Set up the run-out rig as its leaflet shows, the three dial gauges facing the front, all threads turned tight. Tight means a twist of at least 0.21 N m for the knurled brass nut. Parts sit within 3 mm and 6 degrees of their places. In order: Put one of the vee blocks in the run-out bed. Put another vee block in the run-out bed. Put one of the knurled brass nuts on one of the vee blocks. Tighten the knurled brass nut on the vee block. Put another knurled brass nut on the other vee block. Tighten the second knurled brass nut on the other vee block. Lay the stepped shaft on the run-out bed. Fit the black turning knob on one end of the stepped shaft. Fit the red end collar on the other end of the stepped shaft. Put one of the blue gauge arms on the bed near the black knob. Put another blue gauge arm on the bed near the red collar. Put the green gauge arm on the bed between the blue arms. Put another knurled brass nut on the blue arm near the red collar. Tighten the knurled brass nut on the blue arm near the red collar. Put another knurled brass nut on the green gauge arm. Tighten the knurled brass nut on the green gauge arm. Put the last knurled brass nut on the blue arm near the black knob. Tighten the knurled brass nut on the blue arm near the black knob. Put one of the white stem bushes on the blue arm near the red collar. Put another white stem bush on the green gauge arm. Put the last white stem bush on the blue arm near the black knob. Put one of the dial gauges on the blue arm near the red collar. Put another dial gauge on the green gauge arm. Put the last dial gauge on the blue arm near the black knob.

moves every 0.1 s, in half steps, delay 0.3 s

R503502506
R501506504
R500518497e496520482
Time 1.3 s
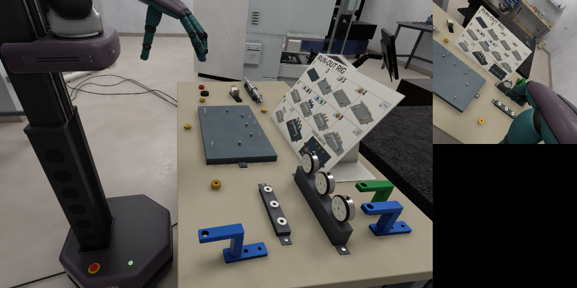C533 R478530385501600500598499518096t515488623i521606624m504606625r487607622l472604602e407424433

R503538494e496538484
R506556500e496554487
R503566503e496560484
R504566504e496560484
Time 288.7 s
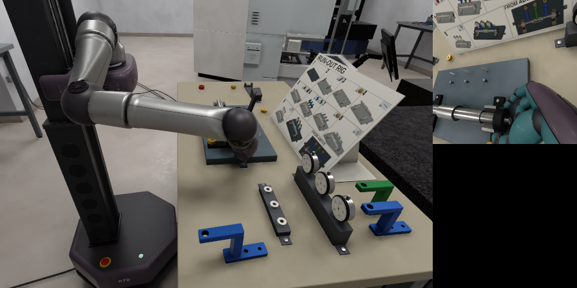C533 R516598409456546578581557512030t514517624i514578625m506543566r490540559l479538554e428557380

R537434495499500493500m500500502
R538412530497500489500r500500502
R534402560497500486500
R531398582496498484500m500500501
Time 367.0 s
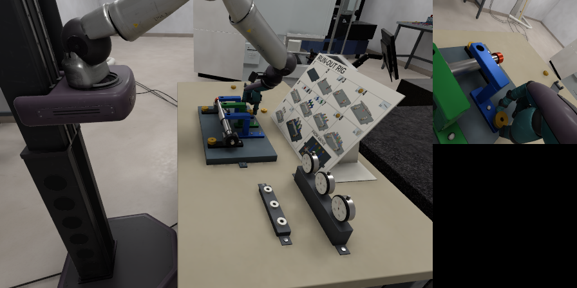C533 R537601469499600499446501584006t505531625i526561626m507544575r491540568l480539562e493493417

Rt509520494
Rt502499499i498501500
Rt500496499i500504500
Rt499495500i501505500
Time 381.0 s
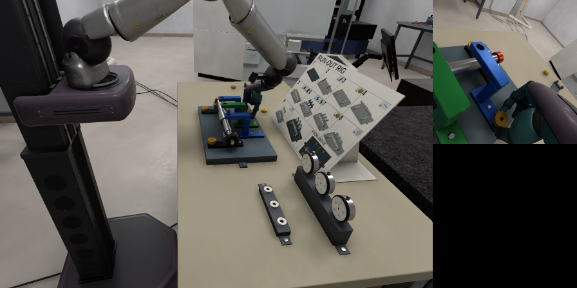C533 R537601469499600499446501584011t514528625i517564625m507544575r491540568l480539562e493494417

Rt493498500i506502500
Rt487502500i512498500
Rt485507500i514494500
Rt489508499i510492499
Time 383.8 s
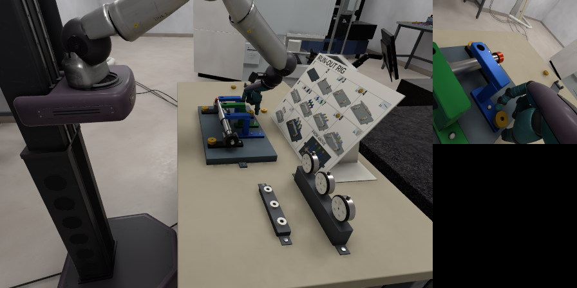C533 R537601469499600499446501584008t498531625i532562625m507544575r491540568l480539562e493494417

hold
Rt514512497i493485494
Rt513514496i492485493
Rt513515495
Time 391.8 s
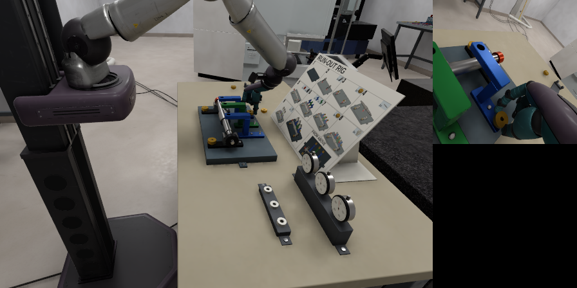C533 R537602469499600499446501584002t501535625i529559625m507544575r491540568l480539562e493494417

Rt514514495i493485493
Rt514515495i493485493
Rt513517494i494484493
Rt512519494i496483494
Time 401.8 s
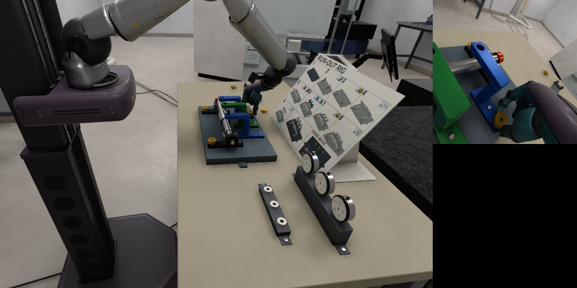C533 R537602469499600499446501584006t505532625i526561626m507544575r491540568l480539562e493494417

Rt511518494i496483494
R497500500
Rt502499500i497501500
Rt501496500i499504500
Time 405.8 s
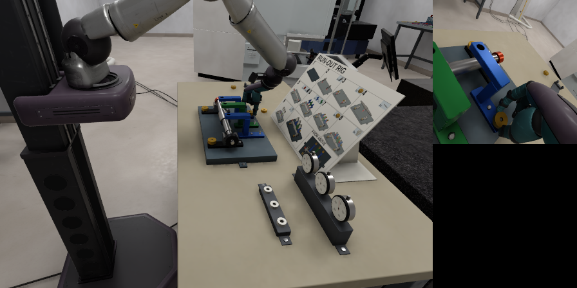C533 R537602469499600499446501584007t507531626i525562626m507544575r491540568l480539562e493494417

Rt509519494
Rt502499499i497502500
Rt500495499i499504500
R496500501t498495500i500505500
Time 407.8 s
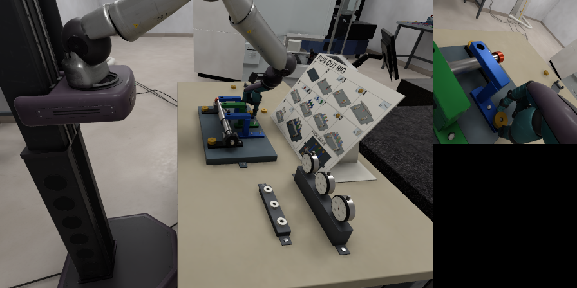C533 R537602469499600499446501584008t507530626i525562626m507544575r491540568l480539562e493494417

Rt502500499i496501499
Rt501497499i498504499
Rt500496499i499505500
Rt497497500i503503500
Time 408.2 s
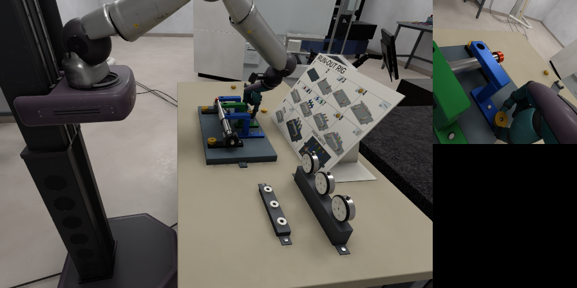C533 R537602469499600499446501584011t515528625i516564625m507544575r491540568l480539562e494494417

Rt491500500i509500500
Rt486504500i514496500
Rt486507500i514493500
Rt492509500i507492500
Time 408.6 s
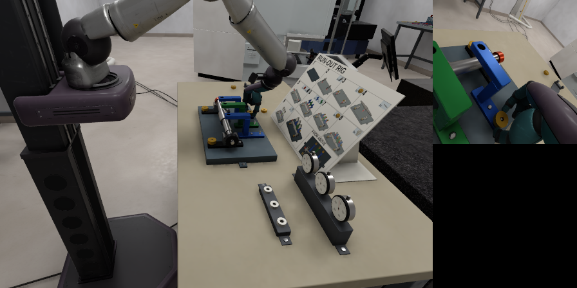C533 R537602469499600499446501584017t514524624i516569625m507544575r491540568l480539562e493494417

Rt503512499i499488498
Rt511517498i492484495
Rt514516497i491483494
Rt515510499i492487495
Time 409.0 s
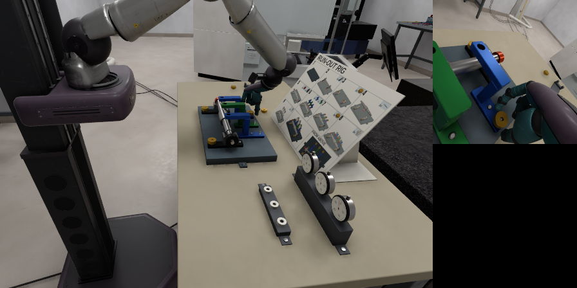C533 R537602469499600499446501584009t499530625i532563625m507544575r491540568l480539562e493494417

hold
Rt515510498i492486494
Rt515513496
Ri493485493
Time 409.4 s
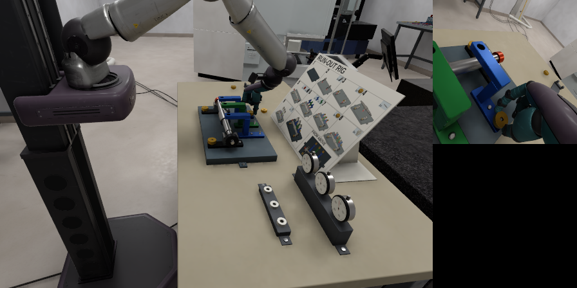C533 R537602469499600499446501584003t502534625i528560625m507544575r491540568l480539562e493494417

Rt514516494i494484493
hold
Rt511519494i497482494
Ri499482494
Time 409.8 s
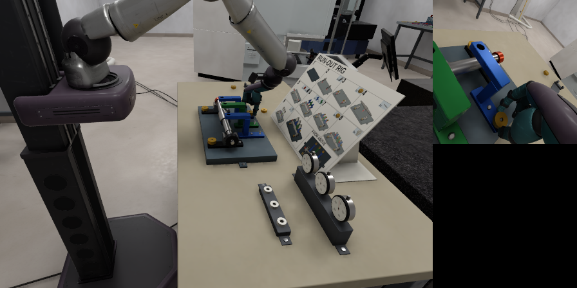C533 R537602469499600499446501584008t508530625i524563626m507544575r491540568l480539562e493494417

Rt501498500i497502500
Rt500495500i499505500
Rt498495500i501505500
Rt493498500i506502500
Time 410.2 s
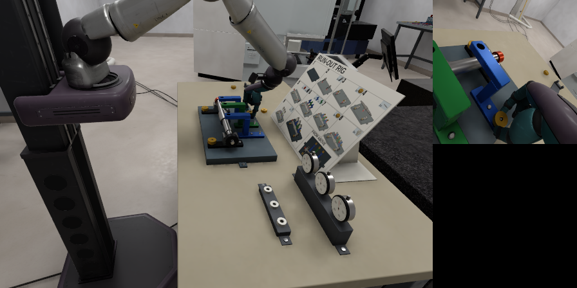C533 R537602469500600499446501584011t516528625i516564625m507544575r491540568l480539562e494494417

Rt487502500i512498500
Rt485507500i515494500
Rt489509499i511492499
Rt499511499i502490499
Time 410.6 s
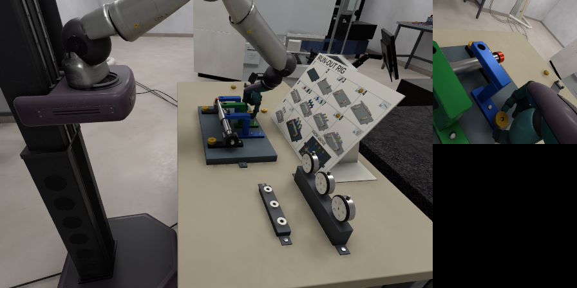C533 R537602469499600499446501584018t513524625i517569625m507544575r491540568l480539562e493494417

Rt509515498i494486496
Rt514517498i491483495
Rt515510499i492486495
hold
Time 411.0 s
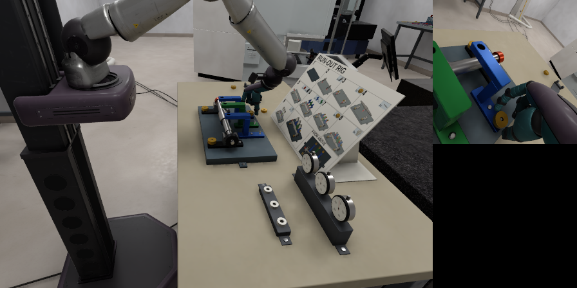C533 R537602469499600499446501584003t500534625i531560625m507544575r491540568l480539562e493494417

Rt515511497i493486494
Ri493486494
Rt513515495i493485493
Rt513516494i494484493
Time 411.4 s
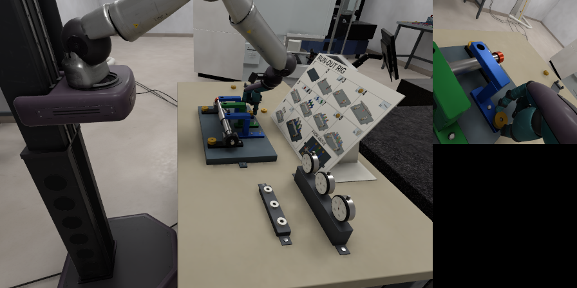C533 R537602469499600499446501584005t503533625i528561626m507544575r491540568l480539562e493494417

Rt512518494i495483493
Rt511519494i497483494
hold
Rt501499499i498501500
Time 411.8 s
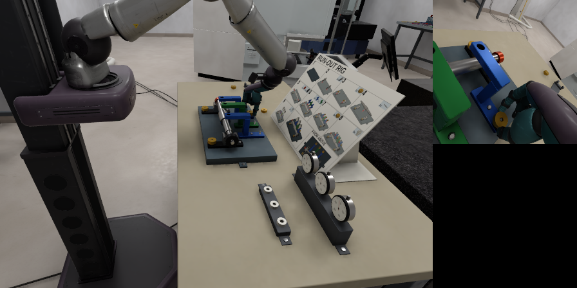C533 R537602469499600499446501584010t510529625i520564625m507544575r491540568l480539562e494494417

Rt501496499i499504500
Rt500495500i499505500
Rt496497500i504503500
Rt490501500i510500500
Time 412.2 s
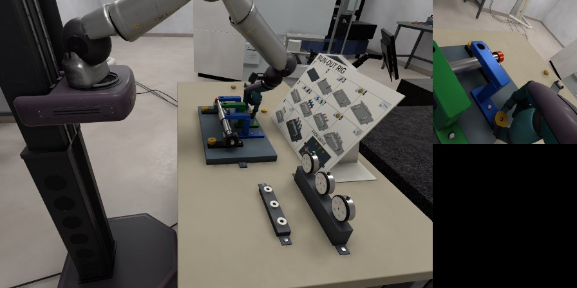C533 R537602469500600499446501584012t515528625i516565625m507544575r491540568l480539562e494494417

Rt485505500i514495500
Rt486508500i513493500
Rt494509500i506491499
Rt505513499i497487497
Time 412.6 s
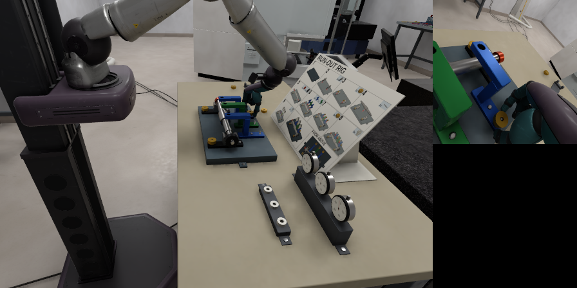C533 R537602469499600499446501584017t508524625i522569626m507544575r491540568l480539562e493494417

Rt513517498i492483495
Rt516511499i492486495
Rt515510499
Rt514510498i492486494
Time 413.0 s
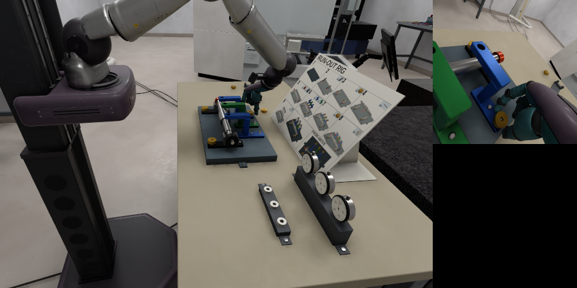C533 R537602469499600499446501584002t501535625i530559625m507544575r491540568l480539562e493494417

Rt514512497i492486494
Rt514513496
Rt514515495i493485493
Rt514516494
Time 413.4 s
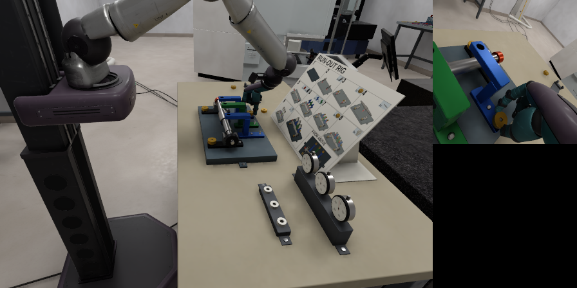C533 R537602469499600499446501584005t504532625i527561626m507544575r491540568l480539562e493494417

Rt514517494i496483493
Ri498483494
Rt506499500i496501500
Rt505497500i498504500
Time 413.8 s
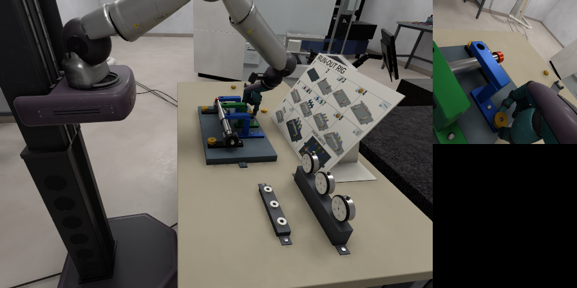C533 R537602469499600499446501584009t508530625i520563625m507544575r491540568l480539562e494494417

Rt504495500i499506500
Rt501496500i502504500
Rt493499500i507501500
Rt487503500i513496500
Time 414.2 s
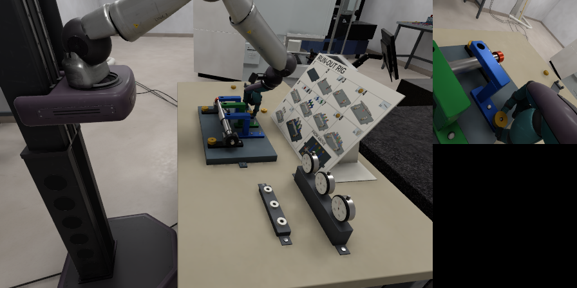C533 R537602469500600499446501584013t513527625i515566625m507544575r491540568l480539562e494494417

Rt485507500i514493500
Rt490509500i509492500
Rt500512500i500489499
Rt510516499i493485496
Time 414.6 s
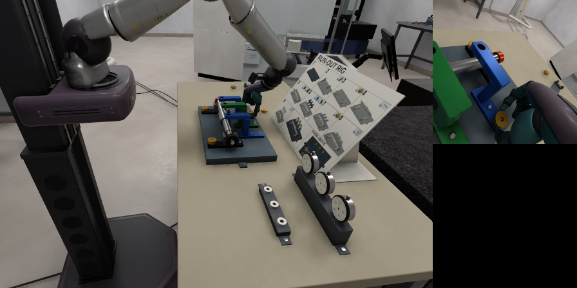C533 R537602469499600499446501584017t508524625i523568625m507544575r491540568l480539562e493494417

Rt514517497i491483494
Rt515510499i492487495
Rt515510498
Rt515510498i493486494
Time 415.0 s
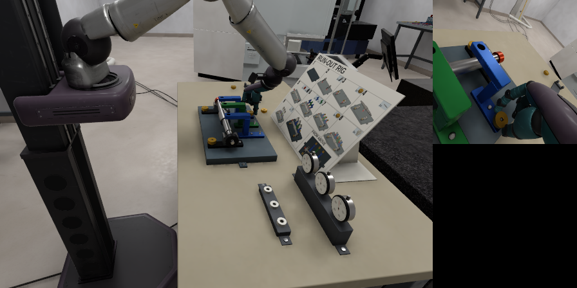C533 R537602469499600499446501584002t501535625i530559625m507544575r491540568l480539562e493494417

Rt515513497i493486494
Rt515514495i493485493
Rt516515495
Rt516516494i496483493
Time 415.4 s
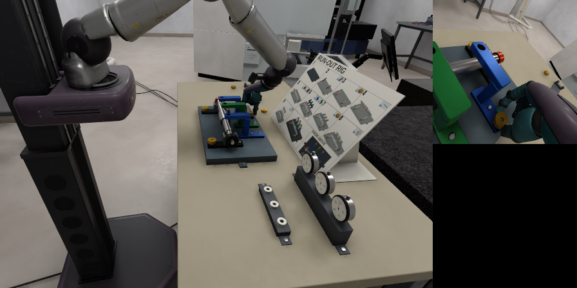C533 R536602469499600499446501584005t503533625i527561626m507544575r491540568l480539562e494494417

Ri497483494
hold
Rt508496501i496503500
Rt508493501i498506500
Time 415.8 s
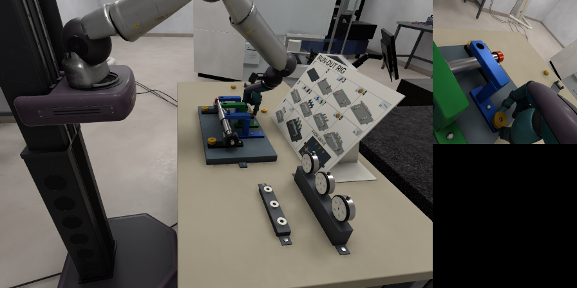C533 R537602470499600499446501584008t507531624i520563625m507544575r491540568l480539562e494494417

Rt507494501i500506500
Rt498497500i505503500
Rt489501500i511499500
R497502503t485506500i515494500
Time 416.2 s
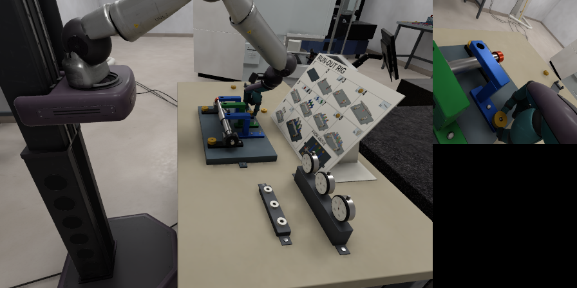C533 R537602469499600499446501584015t514526625i515567625m507544575r491540568l480539562e493494417

Rt487508500i512492500
Rt496510500i504491499
Rt507514499i495487497
Rt514517497i491483494
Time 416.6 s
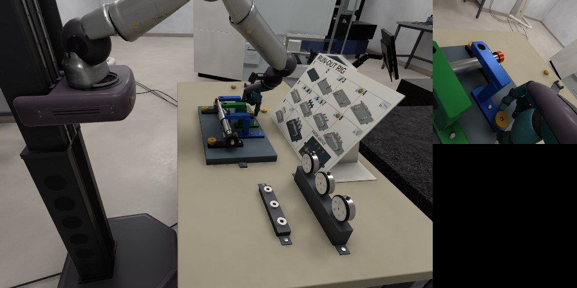C533 R537602469499600499446501584016t504525625i526567626m507544575r491540568l480539562e493494417

Rt515511498i492486495
hold
Rt515510498
Rt515511497i493486494
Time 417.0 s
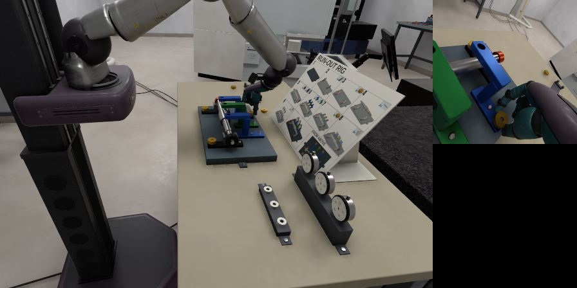C533 R537602469499600499446501584002t501535625i529559625m507544575r491540568l480539562e494494417

Rt516512497i493486494
Rt517513496i493485493
Rt517514496i494485494
Rt518515495i495484494
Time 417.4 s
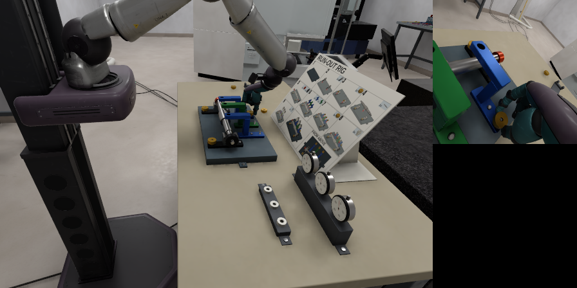C533 R537602469499600499446501584004t502533624i525561625m507544575r491540568l480539562e494494417

hold
Rt511514496i499484495
Rt510505499i499493497
Rt510494501i499503500
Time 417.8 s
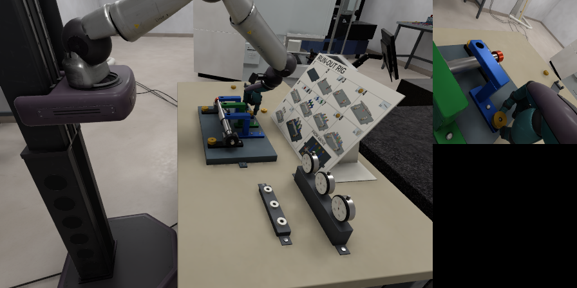C533 R537602470500600499446501584006t505533623i518562625m507544575r491540568l480539562e494494417

Rt510491501i499507500
hold
hold
hold
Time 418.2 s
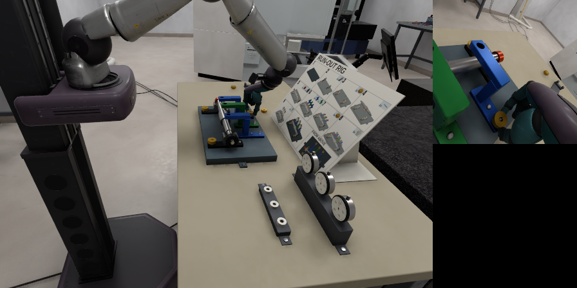C533 R537602469499600499446501584014t512526624i515567625m507544575r491540568l480539562e494494417

hold
hold
Rm500500499r500500499l500500499
Rr499500498l500500498
hold
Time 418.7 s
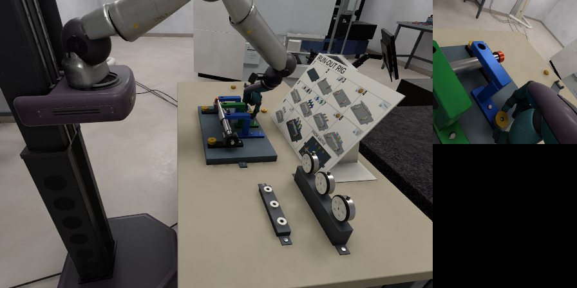C533 R537602469499600499446501584019t515523624i515570625m507544575r491540568l480539562e494494417

Rt500498501i500504501m499499502l500500499
Rt500488502i500515502m499502517
Rt500479501i505526501m498520539
Rt500470499i507527499m498544546
Rt501476497i506521497m500554531
Rt500485497i505511497m502539512
Rm502521500
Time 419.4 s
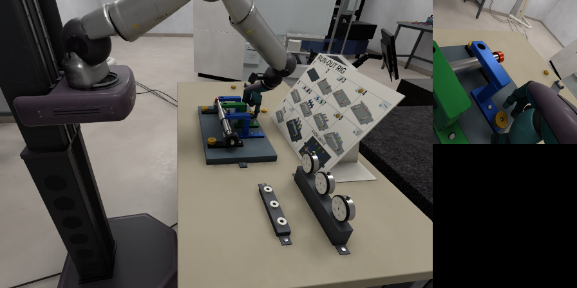C533 R537602469499600499446501584048t515508626i517590627m505552604r490540566l479539560e494494417

Rm501511500
Rt500505501i500497501m500496500
R497500500506500503500t500516501i500484501m500487500
R497500497514500506500i500484501m500488500
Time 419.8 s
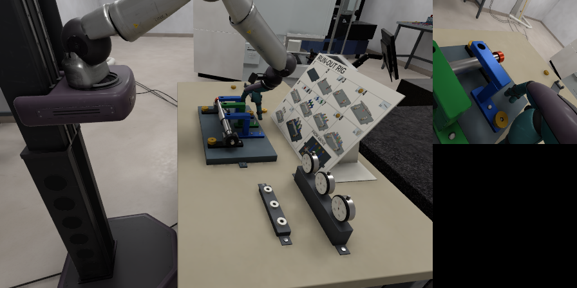C533 R537602469499600499446501584096t515489623i523605624m506600625r490540566l479539560e494494417

R497502494520500509500t500512500i500488500m500488500
R499500493521500510500t500511500i500489500m500488500
R499502496517500509500t500514500i500488500m500488500
Rt500513500i500488500m500488500
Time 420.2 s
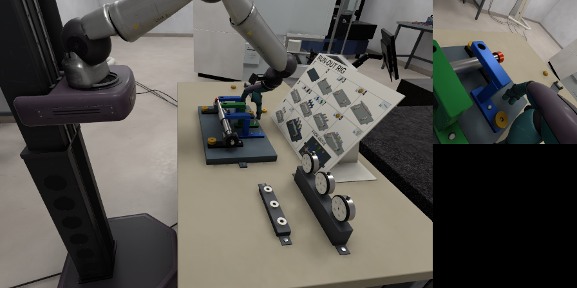C533 R537602469498600502446498584075t515501625i524591625m506592625r490540566l479539560e494495416

Rt500511500i500488500m500488500
R496500501t500509500i500490500m500490500
Rt500504500i500495500m500495500
Rt500503500i500497500m500497500
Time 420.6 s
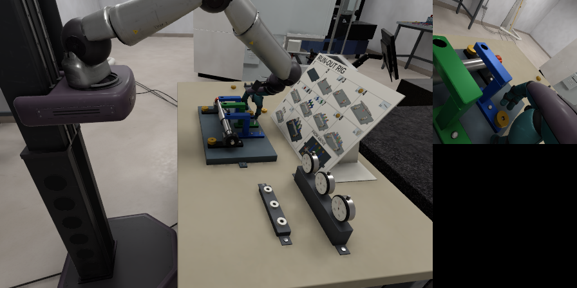C533 R537602468493599512446486583047t515516624i524578625m506578625r490540566l479539560e496499411

Ri500498500
Rt501513497i499492498m500493498r500501499l500500498
Rt500504499i500498499m500498499r500501500l500500499
Rt500499500i500501500m500501500
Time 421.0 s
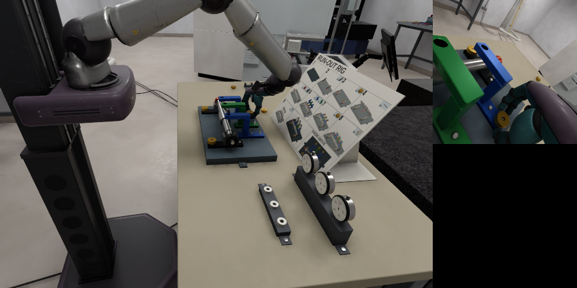C533 R536602468493599512446486583030t515524625i524568625m506568625r490540566l479539560e496500410

Ri501503501r500500501l500500501
Rt500497501i500499501m500498501
Rt500499500i500496500m500496500
Ri500494500m500495500
Ri500494500m500499500
Rt501513497i499494498m500494498r500500499l500500499
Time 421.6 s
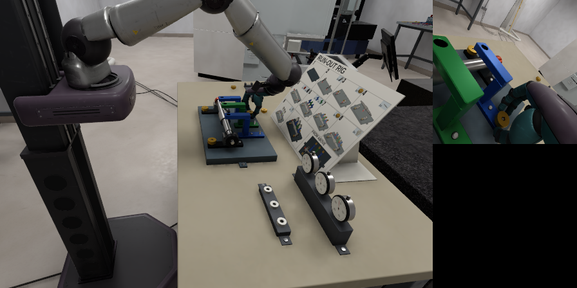C533 R536602468493599512446486583027t515525624i524568626m506567625r490540566l478539560e496500410

Rt503530490i498487495m500487494r500500497l501500497
Rt505542480i497480490m499480489
Rt504536484i497481492m499482491r500500497l501501497
Rt503528489i497485494m499485493r500500497l501501497
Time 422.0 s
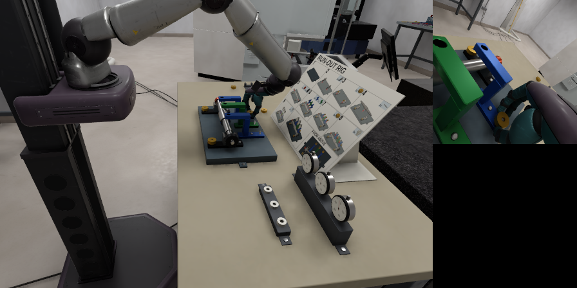C533 R536602469493599512446486583021t515527624i524563626m506564625r490540566l478539559e496500410

Rt503528489
Rr500500497l500500498
Rr500501497l500500498
Rl502497503
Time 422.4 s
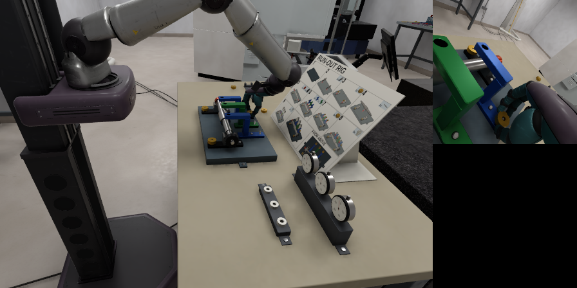C533 R536602468493599512446486583019t515530624i524563625m505563625r490540561l479540555e496499410

hold
Rr500500499
Rl502498504
Rl502498504
hold
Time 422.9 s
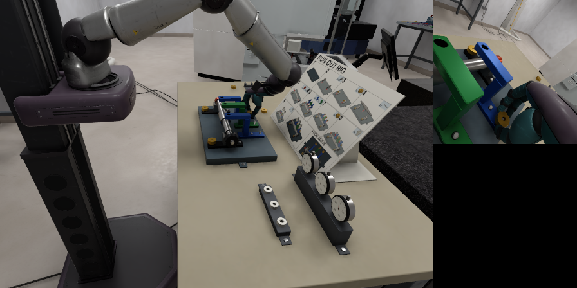C533 R536602468493599512446486583019t515530624i524563625m505563625r490541559l480537557e496499410

hold
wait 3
R500498497499514501500
R503498492499528501500
R506498486499538501500
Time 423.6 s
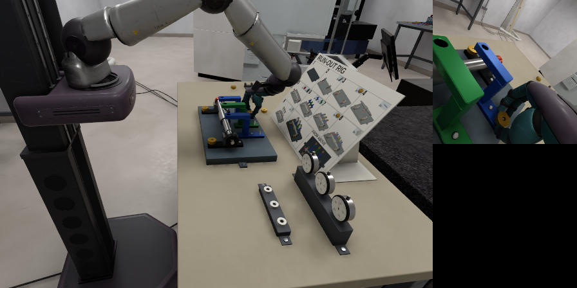C533 R536602468493599512446486583019t515529624i524563625m505563625r490541558l481535560e496499411

R506498483500542500500e487482473
R506498483499544499500
R506498486500544497500
R504498487500544497500
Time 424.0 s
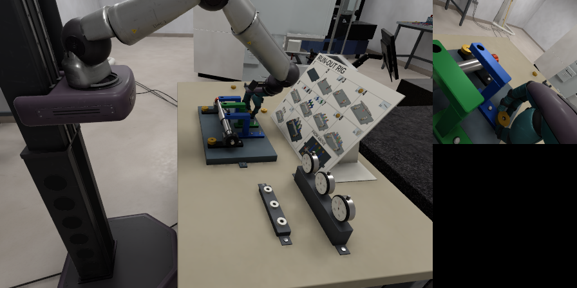C533 R536602468493599512456486589018t513531623i525563625m505565625r490541558l481535560e495498408

R503498489500542497500
R503498489499532499500l500499500
Rt509522491
hold
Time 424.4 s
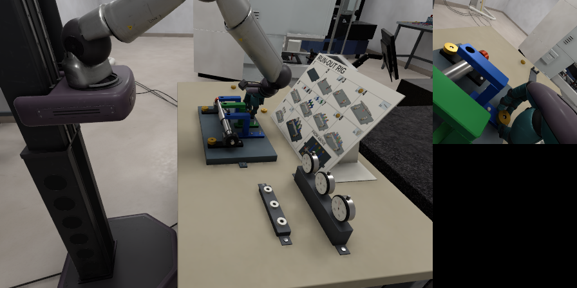C533 R536602467496599514478486597017t510534622i526565625m505568626r490541558l481535560e492493404

hold
R504498490499518499500
R504498490499528499500
R504496490499528499500
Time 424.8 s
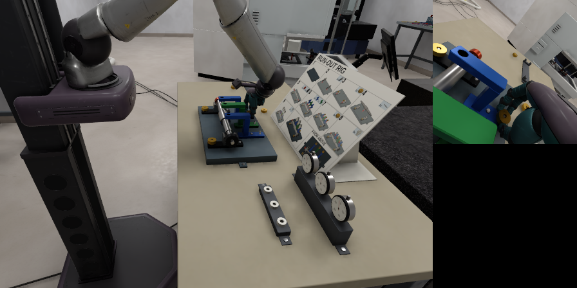C533 R536603467498599514491486598017t509535622i527565625m505569626r490541558l481534560e490491402

hold
hold
hold
R504498499t505516494i496487496m500484494
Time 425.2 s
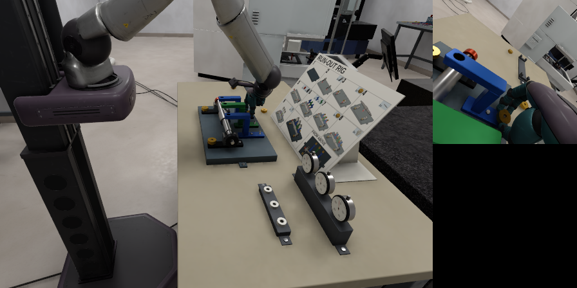C533 R536602467499599515502485599016t511536622i527565625m505570627r490541558l481534560e489489400

R503498506t502506498i498496499m500494498
R501498510t500499500i500501500m500501500
R501496513t500497500i500504500m500503500
R500484506t501496500i500505500m500505500
R496470496t502491501i499506500m501504499r500500503l499502499
